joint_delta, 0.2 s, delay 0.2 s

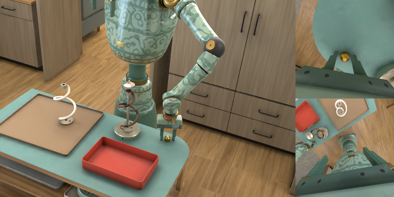R joints 123 10 -90 108 -91 103 -115, 285 24 518, 0 0 -100, 0 -100 0, 110. L joints 35 68 -88 88 75 -47 87, 272 445 16, 0 0 -100, 66 -75 0, 44. Torso joints 512. Base. Camera 1405 1222 1108, -66 -53 -54, -66 75 6

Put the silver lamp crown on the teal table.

L529566517600521436534500 B500500500
